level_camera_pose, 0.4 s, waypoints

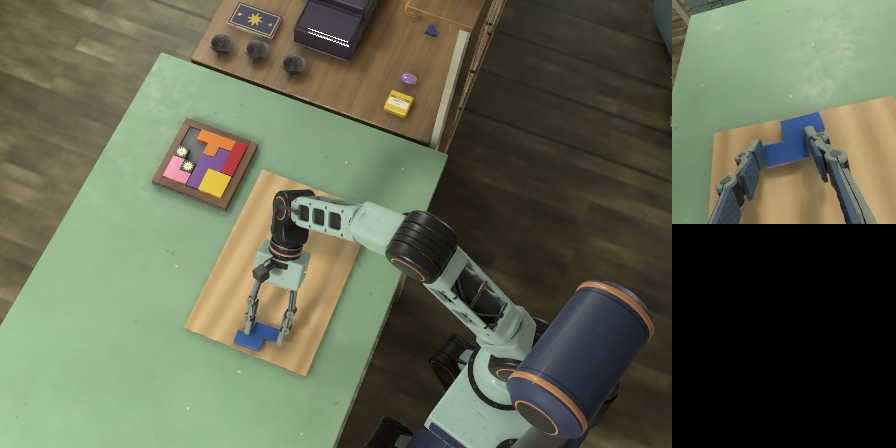R -69 1761 602, -20 79 -58, -95 0 32, 54. Base. Camera 2660, 4 90 43, 100 -4 0
R483940400480579442405500532054 B500500500

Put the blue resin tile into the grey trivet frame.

R482936401480579442405500533045
